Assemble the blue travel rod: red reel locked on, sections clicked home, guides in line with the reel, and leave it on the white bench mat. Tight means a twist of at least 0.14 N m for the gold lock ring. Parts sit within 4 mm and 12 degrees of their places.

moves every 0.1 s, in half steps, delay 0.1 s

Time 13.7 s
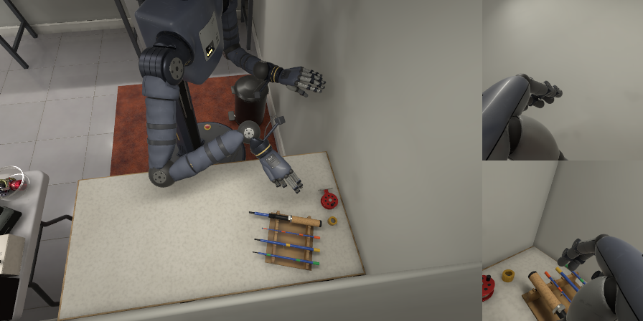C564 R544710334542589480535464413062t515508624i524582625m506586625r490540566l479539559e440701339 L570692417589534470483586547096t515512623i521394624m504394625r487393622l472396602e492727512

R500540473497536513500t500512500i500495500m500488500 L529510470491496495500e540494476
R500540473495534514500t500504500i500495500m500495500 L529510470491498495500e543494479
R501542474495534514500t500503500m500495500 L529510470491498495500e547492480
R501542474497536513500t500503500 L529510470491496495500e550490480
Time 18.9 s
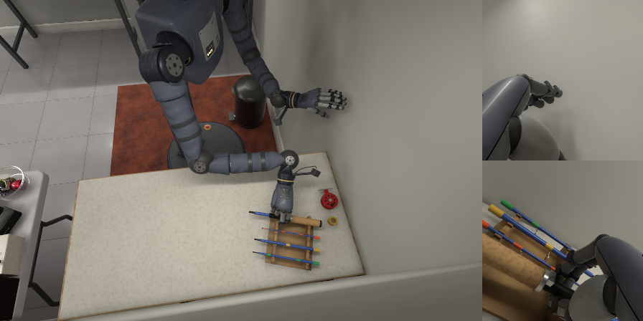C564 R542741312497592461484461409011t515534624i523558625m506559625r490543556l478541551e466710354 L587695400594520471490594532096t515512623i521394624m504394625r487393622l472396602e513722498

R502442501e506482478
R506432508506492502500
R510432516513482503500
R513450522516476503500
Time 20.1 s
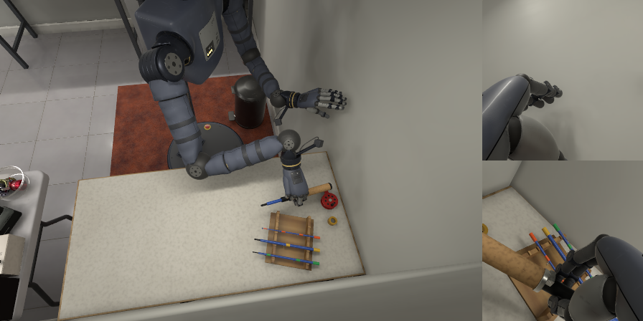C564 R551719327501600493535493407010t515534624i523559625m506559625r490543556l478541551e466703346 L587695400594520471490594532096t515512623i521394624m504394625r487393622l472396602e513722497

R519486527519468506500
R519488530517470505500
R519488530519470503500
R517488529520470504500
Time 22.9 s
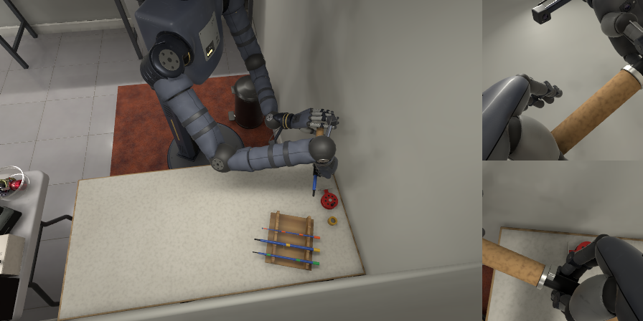C564 R566707353471588537590539478000t516545620i522554623m506553622r490543556l478541551e487691348 L578702376595506468502597523096t515512623i521394624m504394625r487393622l472396602e519714478

L515516449e527456439
L528510468498500499500e526462459
Rt501510496i499493498m500496498 L534506482e527468473
L532504491e522476484
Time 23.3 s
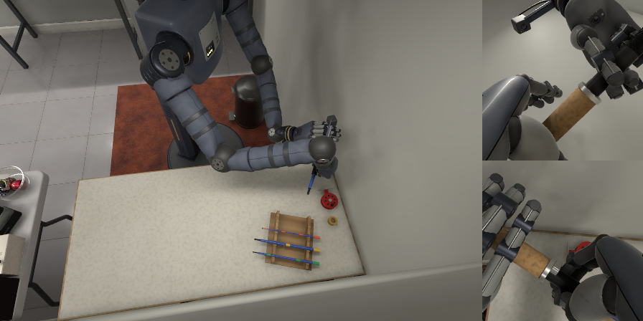C564 R566707353471588537590539478000t516545621i522554624m506551622r490543556l478541551e487691348 L585703369595503469504598521096t515512623i521394624m504394625r487393622l472396602e525705467

Rt501511496i499492498 L522502493e515482489
Rm500496498 L511502496e508490497
hold
Rt501512495i499491497m500495498
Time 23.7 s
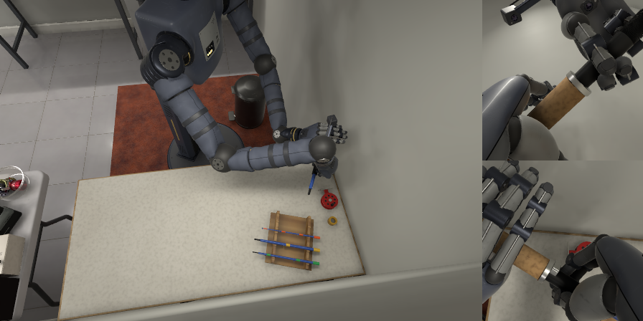C564 R566707353471588537590539478000t516544622i523554625m506551622r490543556l478541551e487691348 L587703369595504468503598521096t515512623i521394624m504394625r487393622l472396602e527703465

hold
R500502500500498500500t501513495m499495498 Li500501500m500508500r500506500l500505503
Rm499495498 Li501506502m500521501r500515502l499513506
Li501521504m499520501r499521503l496518507
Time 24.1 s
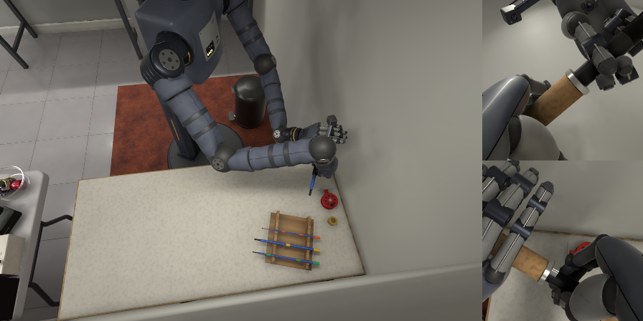C564 R566707353470588537590539479000t516545622i524553625m506550623r490543556l478541551e487691348 L587703369595504468503598521096t515512623i521396625m504404626r488400622l472402606e527703465

Rt502514494i498490496 Li502521504m499514502r497521501l496519506
Rm500495497 Li502521502m500519496r498520499l498519504
Li501521499m501519495r500520497l501518502
Li500521498m501519494r502519496l504517500
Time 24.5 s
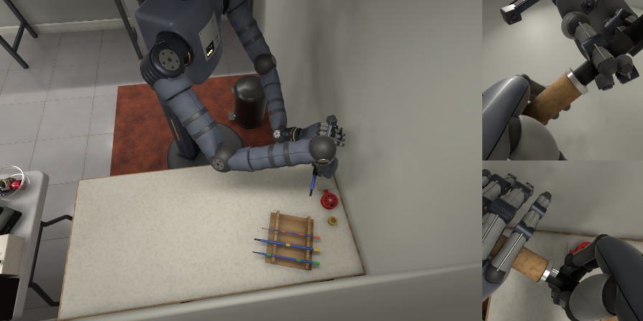C564 R566707353470588537590539479000t516545622i524553625m506550623r490543556l478541551e487691348 L587703369595504468503598521067t515512623i524429628m504432622r486431622l469430612e527703465

Li498520496m501517492r502518494l506517498
Rm499495498 Li498519494m501517491r502517492l506516497
Li497519493m501515490r502516491l506515495
Li498514493m500514489r502515490l506515494
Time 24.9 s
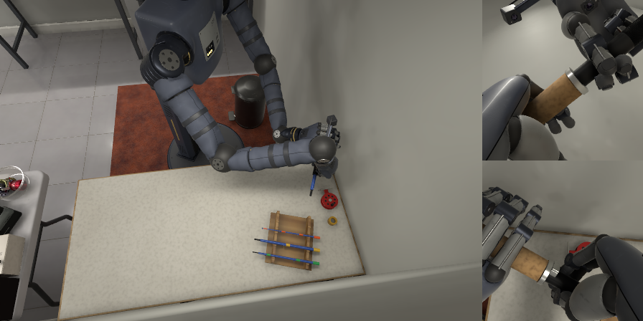C564 R566707353470588537590539479000t516544622i524553625m506549623r490543556l478541551e487691348 L587703369595504468503598521046t515512623i521451622m506451613r488451613l475448609e527703465

Li498514492m500513488r502514489l506514492
Li499512492m500512487r502513488l506513491
Li500504496m501506491r501506492l500499498
L500504500i500499498m500508487r502509487l502502496
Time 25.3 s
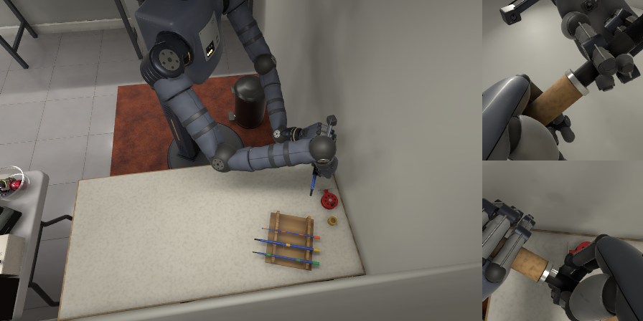C564 R566707353470588536590539479000t516544622i524553625m506549623r490543556l478541551e487691348 L587703369595504469503598521031t515512623i520466613m505466597r491467600l480463600e527703465

Lm500507486r501509486l504507492
Li500500499m500505488r501508486l505509490
Ri497490496 Li500501499m500501492r500503490l505509489
Li500501499m500499494r500500492l505507489
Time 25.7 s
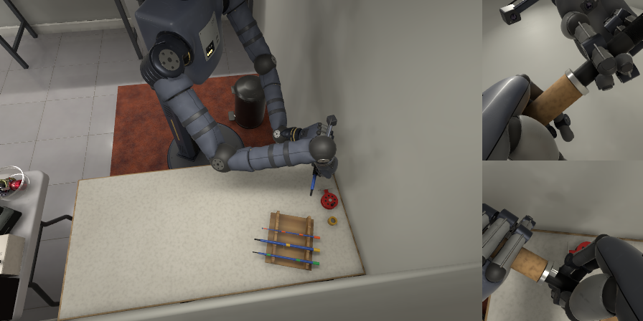C564 R566707353470588536590539479000t516544622i524553625m506549623r490543556l478541551e487691348 L587703369595504468503598522029t515512623i520464612m505472582r492477583l482471590e527703465

Li500500499m500498494r500499494l506506488
Rt502515493 Lm500498495r500498494
Lm500497495r499498495
Lm500497495r499497495l504501496
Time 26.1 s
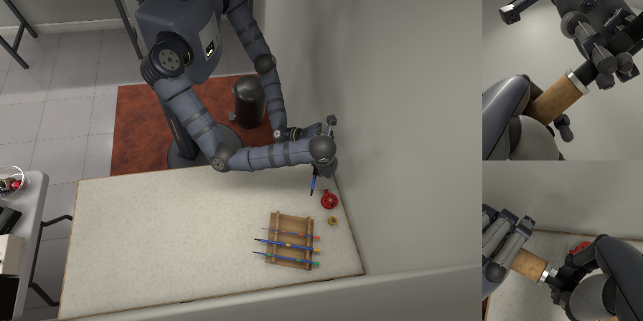C564 R566707353470588536590539479000t516544622i524553625m506549623r490543556l478541551e487691348 L587703369595504468503598522031t515512623i520464611m505469575r492475573l484477581e527703465

Lm500497495r499497496
Rt503516493 Lm500497495r499497496
Lm500496496r499497495
Lt502489502m500495499r499497495
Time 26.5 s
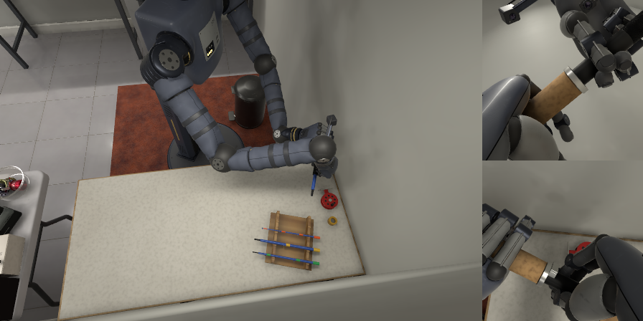C564 R566707353470588536590539479000t516543622i524552625m506549623r490543556l478541551e487691348 L587703369595504468503598522032t515512623i520464611m505466570r491470567l485477579e527703465

Lt504478502m500497501r499497498
Lt504466502m500499502r500497501
Rt503516493i498492497 Lt504457498r500498501
Lt505456490
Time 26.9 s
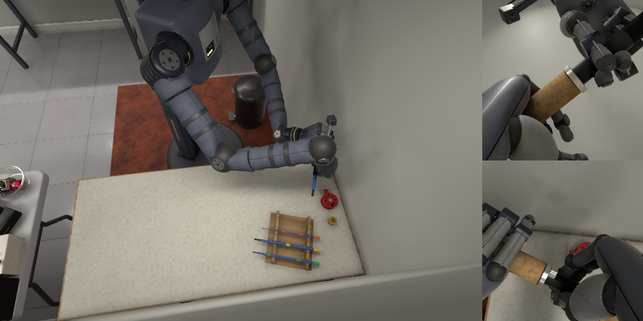C564 R566707353470588536590539479000t516543622i524552625m506549623r490543556l478541551e487691348 L587703369595504468503598522000t520477626i520464611m505465572r491468567l485477579e527703465

Lt506457481m500498493r499498493
Lt506459479
Lt505462480
Rt504517493
